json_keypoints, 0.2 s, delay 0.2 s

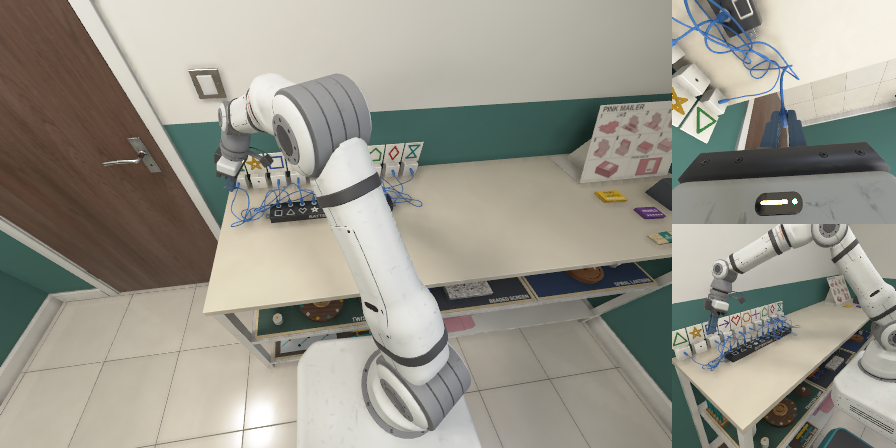R 589 404 203, 7 37 -93, -98 19 0, 10. Base. Camera 1 143 687, 64 -6 -76, -9 -100 0
{"arm": {"points": [581.1, 359.1, 314.2, 604.2, 400.9, 203.1, 574.6, 406.7, 203.2]}, "base": [0.0, 0.0, 0.000]}

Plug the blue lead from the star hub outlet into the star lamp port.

{"arm": {"points": [632.6, 355.2, 285.2, 669.9, 383.2, 174.1, 654.5, 396.3, 174.1]}, "base": [0.1, 0.0, 0.000]}
